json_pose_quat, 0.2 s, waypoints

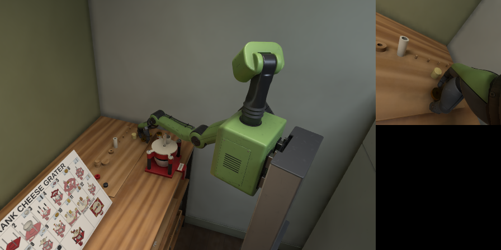R 708 -224 883, 0 0 -100, 99 -16 0, 29, tips 15 16 124, 15 77 125, 7 44 74, -10 41 66. Base. Camera -164 702 1849, 44 -70 -56, -81 -58 9
{"arm": {"position": [0.708, -0.224, 0.883], "rotation": [0.000, -0.763, -0.647, -0.002], "gripper": 0.029, "thumb": [0.015, 0.016, 0.124], "index": [0.015, 0.077, 0.125], "middle": [0.007, 0.044, 0.074], "ring": [-0.010, 0.041, 0.066]}, "base": [0.000, 0.000, 0.000]}

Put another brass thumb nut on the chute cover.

{"arm": {"position": [0.708, -0.224, 0.884], "rotation": [0.001, -0.762, -0.648, 0.001], "gripper": 0.019, "thumb": [0.015, 0.024, 0.124], "index": [0.015, 0.070, 0.125], "middle": [0.007, 0.044, 0.073]}, "base": [0.000, 0.000, 0.001]}
